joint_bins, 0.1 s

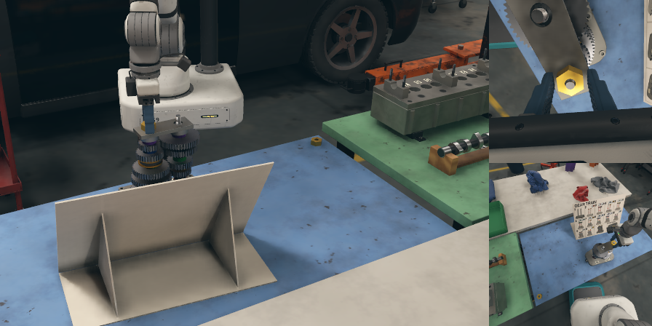R joints 10 12 123 0 45 79, 463 -70 226, 0 0 -100, 100 3 0, 39. Torso joints 493. Base. Camera 1887 -135 902, -86 18 -48, 19 98 2

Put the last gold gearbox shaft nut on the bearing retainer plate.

128 126 127 128 131 128 103 128 128 128 128
